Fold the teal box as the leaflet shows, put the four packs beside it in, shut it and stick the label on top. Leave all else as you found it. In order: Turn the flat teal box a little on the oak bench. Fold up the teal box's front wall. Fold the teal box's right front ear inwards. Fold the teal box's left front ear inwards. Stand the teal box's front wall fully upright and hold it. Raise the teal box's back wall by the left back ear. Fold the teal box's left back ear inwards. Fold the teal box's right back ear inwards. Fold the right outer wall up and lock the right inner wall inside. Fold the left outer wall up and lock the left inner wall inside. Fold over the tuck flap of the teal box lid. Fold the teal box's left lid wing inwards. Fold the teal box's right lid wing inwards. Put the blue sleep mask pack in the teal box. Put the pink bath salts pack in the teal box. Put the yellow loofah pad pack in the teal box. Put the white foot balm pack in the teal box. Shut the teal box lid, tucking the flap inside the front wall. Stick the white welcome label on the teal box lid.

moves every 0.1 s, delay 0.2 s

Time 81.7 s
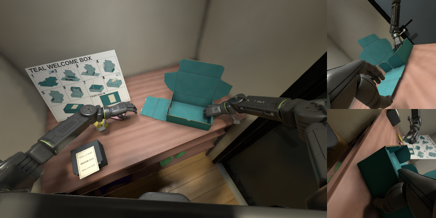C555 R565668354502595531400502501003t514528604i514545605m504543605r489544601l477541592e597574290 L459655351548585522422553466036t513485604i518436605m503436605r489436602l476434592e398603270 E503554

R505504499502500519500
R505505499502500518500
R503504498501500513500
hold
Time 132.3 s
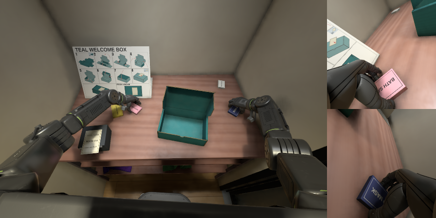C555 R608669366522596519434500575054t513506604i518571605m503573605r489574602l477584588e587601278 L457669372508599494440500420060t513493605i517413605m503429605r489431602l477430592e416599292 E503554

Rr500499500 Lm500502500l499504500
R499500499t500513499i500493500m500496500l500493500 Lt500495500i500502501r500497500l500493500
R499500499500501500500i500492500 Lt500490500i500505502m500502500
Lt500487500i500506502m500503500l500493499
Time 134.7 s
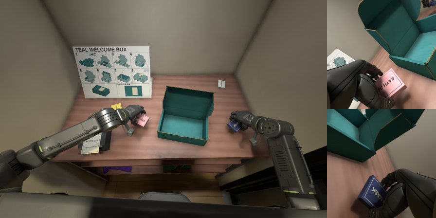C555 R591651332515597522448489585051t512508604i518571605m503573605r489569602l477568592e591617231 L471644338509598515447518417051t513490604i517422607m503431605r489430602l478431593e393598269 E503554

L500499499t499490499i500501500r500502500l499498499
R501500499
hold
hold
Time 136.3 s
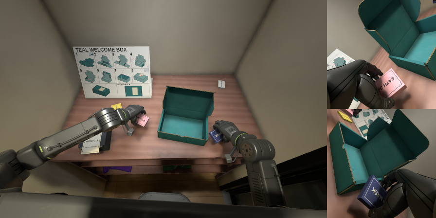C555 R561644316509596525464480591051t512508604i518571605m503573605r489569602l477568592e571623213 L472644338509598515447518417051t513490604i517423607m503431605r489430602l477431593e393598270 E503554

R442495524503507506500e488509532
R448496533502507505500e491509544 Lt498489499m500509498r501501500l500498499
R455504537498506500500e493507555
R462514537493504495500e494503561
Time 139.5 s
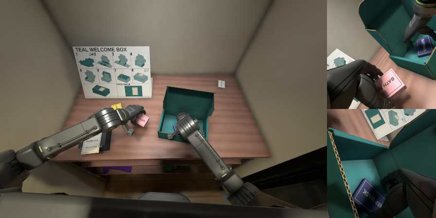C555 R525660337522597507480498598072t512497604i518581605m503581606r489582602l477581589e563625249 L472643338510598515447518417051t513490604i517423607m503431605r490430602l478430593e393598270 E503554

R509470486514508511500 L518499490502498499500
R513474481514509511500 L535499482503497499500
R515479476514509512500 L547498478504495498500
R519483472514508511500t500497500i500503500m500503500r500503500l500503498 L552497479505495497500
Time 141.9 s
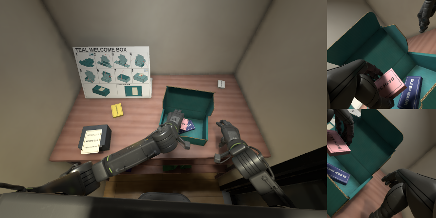C555 R562641314502593537505463593081t512490603i518589604m503589606r490590602l477585587e594611209 L518641330514593533464536414051t513490605i517423607m503431605r490430602l478431593e434622268 E503554

R543501532505506499500 L526524521481498501500
R536501548505507499500 L524531518480498501500
R525502558505507499500 L515538513479497501500
R519501562506507498500 L506540507480497501500
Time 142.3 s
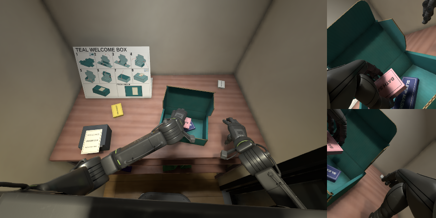C555 R572642319504592539508460591081t512490603i518589604m503589606r490590602l477585587e596609211 L524646335512597521465524409051t513490605i517423607m503431605r490430602l478431593e442621273 E503554

R515501562506507498500e485516553 L500535502486498500500
R515500563506507499500 L499526499
R515501563506507499500 L499517498
R515501564506507499500 L500510499t500492500m501507499r500501500l500501500
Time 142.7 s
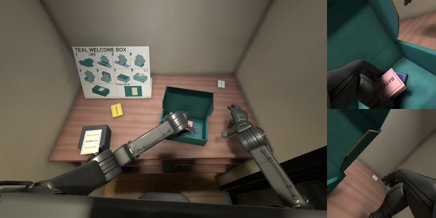C555 R580643337508590544514456588081t512490603i518589604m503589606r490590602l477585587e593615227 L527658337510600500468503405051t513490604i517423607m503431605r490430602l478430593e450619276 E503554

R515501564506507498500 L499505499t500497500m500502500l500499500
R515501564506507498500 Lt500501500m500499500r500499500l500499500
R515501564505507498500 Li500498500m500499500r500498500l500497499
R515501564505507499500 Lt500502500i500497500m500498500r500497500l500497499
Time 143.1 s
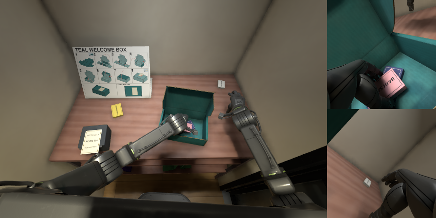C555 R587644362514586549522449583081t512490603i518589604m503589606r490590602l477585587e586618246 L528665337510599497468500405052t513491605i517423607m503431605r490430602l478432593e451619276 E503554

R516501564506507499500 Lt500502500i500497500m500497500r500497500l499496499
R514501560506507499500 L499497499t500507500i500496499m500492500r500493500l499493498
R505501541 L499485499t500508500i500494499m500489500r500492500l499493498
R497501520 L499471499501500500500m500493500l499493498e496496508
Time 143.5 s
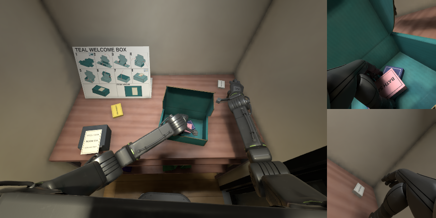C555 R595644384520583553528444578081t512490603i518589604m503589606r490590602l477585587e576614268 L528665337510599497468500405056t513493605i517419607m503429605r490427602l478430593e451619275 E503554

L498461497507501500500m500498500l499494498
R498497499 L496459494514501499500i501500500
L491462489519502499500i500502500
L485466485521502499500i500503500
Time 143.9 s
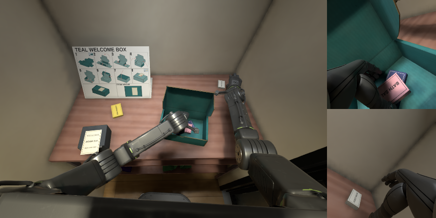C555 R597645395522581555531441575081t512490603i518589604m503589606r490590602l477585587e569608280 L528657336510599499468502405071t513500605i517414605m503419605r490420602l477422591e450619276 E503554

L478472481521502499500i500504500l500499500
L472478478520502499500t500505500i500498500m500496500r500496500l500496498
L460488478514502499500t500509499i500494499m500492500r500491500l500493496
L448497481507503500500r500493500e443495481
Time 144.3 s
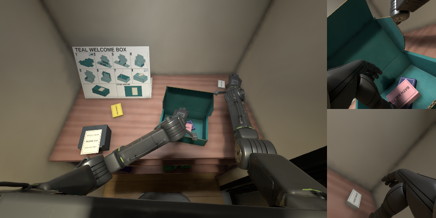C555 R597645395522581555531441575081t512490603i518589604m503589606r490590602l477585587e568608281 L523645333512597522466525409070t513501605i518418605m503420606r490420602l477420590e441621272 E503554

L440502488500506502500r500496500e435484490
L436504497496510504500e431473499
L435505505494512505500e432464505
L436505512494514505500e436457509
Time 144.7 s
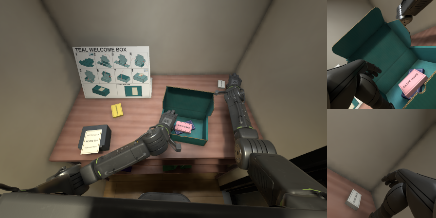C555 R597645395522581555531441575081t512490603i518589604m503589606r490590602l477585587e568608281 L508642328514594532463535414081t513509604i518412605m503412606r490412602l478416588e423620265 E503554

L439506519494514505500e444454513
L442508525494514505500e454452515
L445510530494514505500
L447511533494514505500
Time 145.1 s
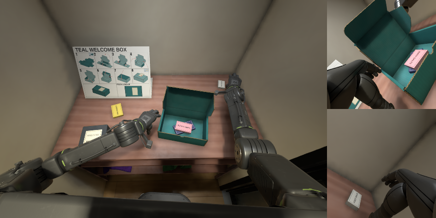C555 R597645395522581555531441575081t512490603i518589604m503589606r490590602l477585587e569608281 L486644331512596524447527419081t513510604i518412604m503412606r490411602l478415588e401607268 E503554

L447511535494513504500
L447510536494513504500
L447508537494513505500
L447506537494513505500
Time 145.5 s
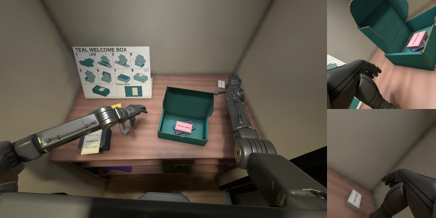C555 R597645395522581555531441575081t512490603i518589604m503589606r490590602l477585587e569608281 L468649342509598515433517428081t513510604i518412604m503412606r490411602l478415587e391591275 E503554

L448504537495513505500
L449504536495513504500
L452509534495514504500
L458514530495514504500
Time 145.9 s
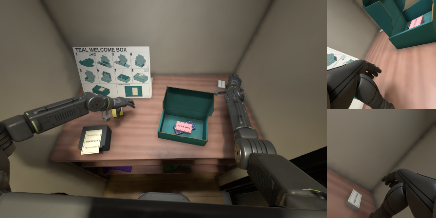C555 R597645395522581555531441575081t512490603i518589604m503589606r490590602l477585587e569608281 L449652356505600507422508438081t513510604i518412604m503412606r490411602l478415587e390581283 E503554

L473512519497510503500
hold
L497502500
hold
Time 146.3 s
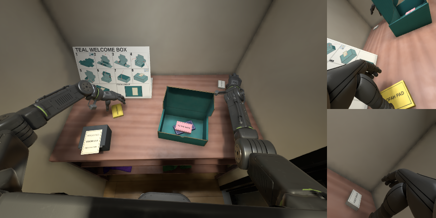C555 R597645395522581554531441575081t512490603i518589604m503589606r490590602l477585587e569608281 L434656367501600500413501451081t513510604i518412604m503412606r490411602l478415587e399584290 E503554

hold
hold
hold
hold
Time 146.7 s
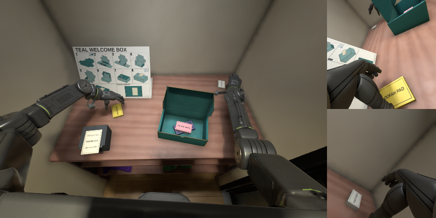C555 R597645395522581555531441575081t512490603i518589604m503589606r490590602l477585587e569608281 L433657368500600500412500452081t513510604i518412604m503412606r490411602l478415587e400585291 E503554

R501498499 L502499499
R501497498
hold
hold
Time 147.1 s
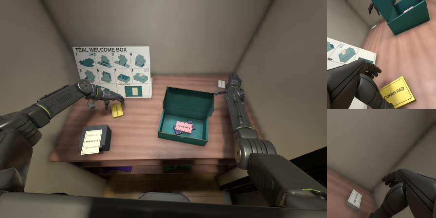C555 R597645395522581555531441575081t512490603i518589604m503589606r490590602l477585587e569608281 L433657367500600500412500452081t513510604i518412604m503412606r490411602l478415587e400585291 E503554

hold
L499512499500501500500
L498525500
L499531499
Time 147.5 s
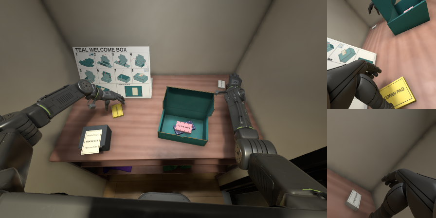C555 R597645395522581555531441575081t512490603i518589604m503589606r490590602l477585587e569608281 L433657368500600500412500452081t513510604i518412604m503412606r490411602l478415587e400585291 E503554

L500527499500501500500t500498501i500506501m500502500r500502500l499503502
L500519499t500496501i500508501m500504500r500505500l499505503
L500512499t500495501m500504500
Li500505500m500504500r500504500l500504502
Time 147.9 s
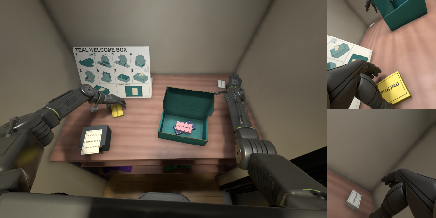C555 R597645395522581555531441575081t512490603i518589604m503589606r490590602l477585587e569608280 L433666368500600500412500453081t513509604i518414605m503412606r490412602l477416588e406590293 E503554

L501502498i500504500m500504500r500505500l500505502
Li500504500m500504500l500505501
Lt500499500i500504500m500505500r500505500l500505501
Lt500498500i500504500m500505500r500505500l500505500
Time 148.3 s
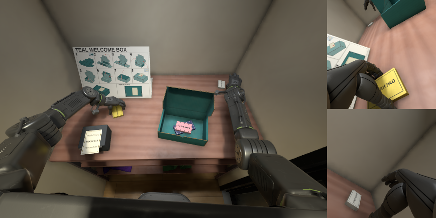C555 R597645395522581555531441575081t512490603i518589604m503589606r490590602l477585587e569608280 L433669368500600500411500454073t513505605i518422605m503417605r490418602l477423591e409591294 E503554

Lt500497499i500504500m500505500r500505500l500504500
Lt500496500i500505500m500505500r500505500l500504500
Lt500496500i500505500m500505500r500505500l500504500
Lt500495500i500505500m500505500r500505500l500504500
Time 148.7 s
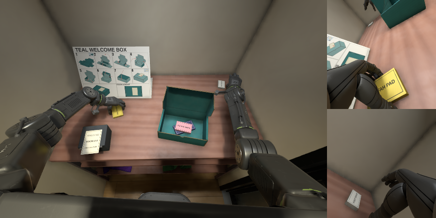C555 R597645395522581555531441575081t512490603i518589604m503589606r490590602l477585587e569608281 L433669368500600500411500454068t513503605i517426605m503420605r490423602l477430592e409591294 E503554

Li500505500m500505500r500505500l500504500
Lt499501500i500505500m500505500r500499500l500504500
Lm500505500r500499500l500504500
Li501500500m500505500l500504500
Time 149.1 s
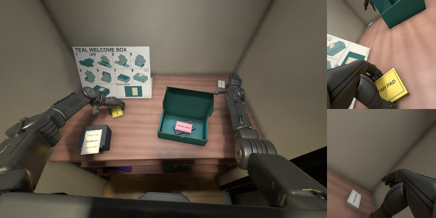C555 R597645395522581555531441575081t512490603i518589604m503589606r490590602l477585587e569608281 L433669368500600500411500454058t513499605i517430605m503426605r490428602l477435592e409591294 E503554

Lm500505500l500504500
L500494499m501500500l499501500
L500485498t500494501i500503500l500494500
L502470497500499500500t500489501i499505500m500501500r500501500
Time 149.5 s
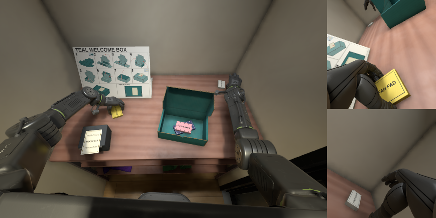C555 R597645395522581555531441575081t512490603i518589604m503589606r490590602l477585587e569608281 L433669368500600500411500453058t512501605i518431605m503430605r490427602l477439592e409591294 E503554

L507456494501497499500t501487501i499507500m500504500
L517455487503494498500e463476483
L531466477504491497500t500490500i500507499m500505499
L542480468504489496500r500501500
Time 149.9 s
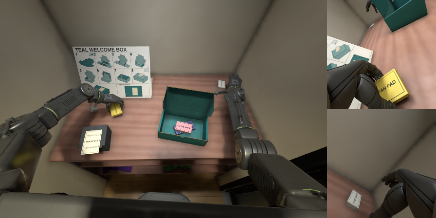C555 R597645395522581555531441575081t512490603i518589604m503589606r490590602l477585587e569608280 L433663367500600500412500453055t513499605i518432606m504430605r490428602l477435592e402587291 E503554

L549489464504488495500l500501500
L552492462505488495500t500489500r500502500
L553492462505489494500
L553491461505489494500
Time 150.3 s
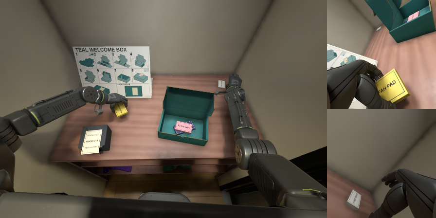C555 R597645395522581555531441575081t512490603i518589604m503589606r490590602l477585587e569608281 L445652359503600506419505442054t513499605i518433605m503431605r490428602l477434592e391581284 E503554

L553489462505489494500
L552487464505488494500
L551486465505487495500
L550486467505487495500
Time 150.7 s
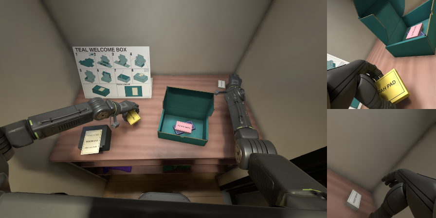C555 R597645395522581555531441575081t512490603i518589604m503589606r490590602l477585587e569608281 L463650345507599512427513433054t513499605i518433605m503431605r490429602l477435592e389584279 E503554

L551487469506487495500
L554489473506487495500
L557491478506487496500
L559493484505488496500
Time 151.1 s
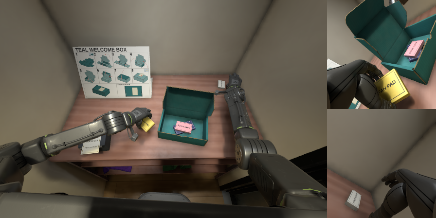C555 R597645395522581555531441575081t512490603i518589604m503589606r490590602l477585587e569608281 L481645334511598519439522424054t513499605i518433605m503431605r490429602l477435592e395598274 E503554

L560495490505488496500e560538500
L561496497505488496500e564531503
L561495504506488496500e567525505
L555498512501489498500
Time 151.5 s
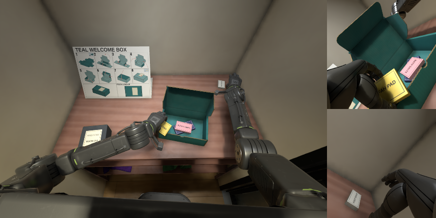C555 R597645395522581555531441575081t512490603i518589604m503589606r490590602l477585587e569608281 L498643328513596525451528418054t513499605i518433605m503431605r490429602l477435592e413613271 E503554

L544505519494492501500
L534514523486495504500
L527521522482496505500
L520527518481497506500
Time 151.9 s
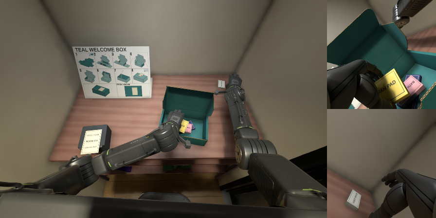C555 R597644395522581555531441575081t512490603i518589604m503589606r490590602l477585587e569608281 L520642331511595529465531412054t513499605i518433605m503431605r490429602l477435592e435619274 E503554

L512533512481497506500
L506533507485497505500
L501528503491498503500
L499520500
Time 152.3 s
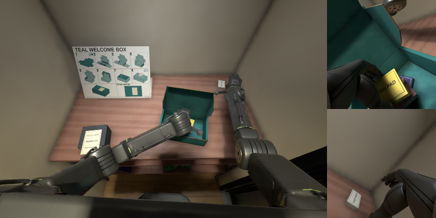C555 R597645395522581555531441575081t512490603i518589604m503589606r490590602l477585587e569608281 L528652337503600508468509406054t513499605i518433605m503431605r490429602l477435592e449617280 E503554

L499513499
L499507499t499494501i500503500m500502500
L499503499t501500500i500501500m500501500r500501500
Lt500501500i500499500m500499500r500499500l500499500
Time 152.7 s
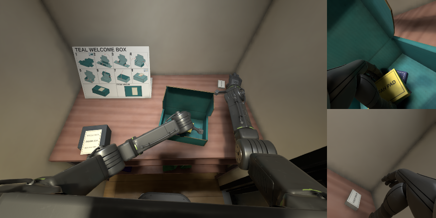C555 R597645395522581555531441575081t512490603i518589604m503589606r490590602l477585587e569608281 L528660338500600500469500405054t513499605i518433605m503431605r490429602l477435592e453616280 E503554

Lt500501500i500498500m500498500r500498500l500498500
Lt500501500i500497500m500497500r500497500l500497500
Lt500502500i500497500m500497500r500496500l500496500
Lt500508499i500488500m500488500r500489500l500488498
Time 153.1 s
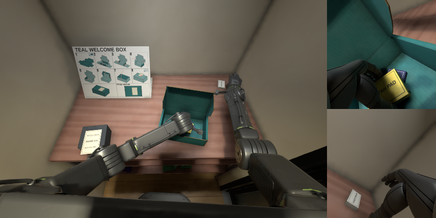C555 R597645395522581555531441575081t512490603i518589604m503589606r490590602l477585587e569608281 L528661338500600500469500405058t513501605i518432605m503430605r490428602l477434592e453616280 E503554

Li500487500m500487500r500489500l499484496
Lt500504500i500489500
Lt500499501
Lt500497501l500498499
